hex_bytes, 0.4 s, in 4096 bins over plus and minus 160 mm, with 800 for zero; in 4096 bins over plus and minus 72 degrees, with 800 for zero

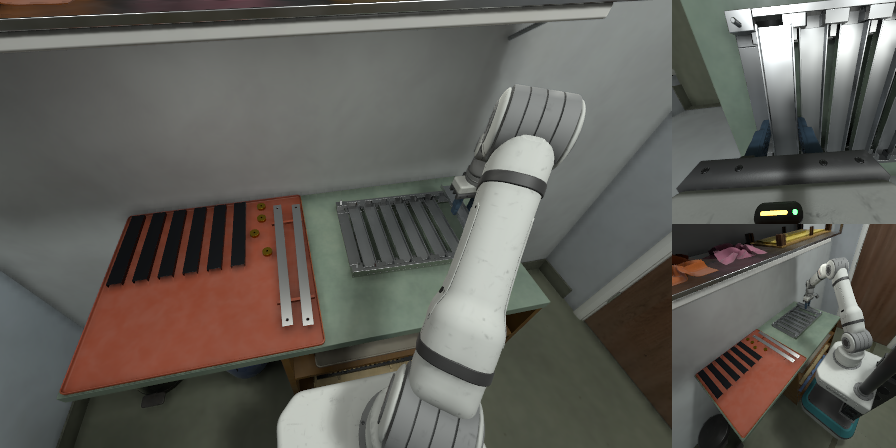R 383 629 653, -1 100 7, -99 0 -16, 37. Base. Camera 1519, 0 73 69, 100 0 0

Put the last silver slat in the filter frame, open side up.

8447EC9DD800800800C0C800800800
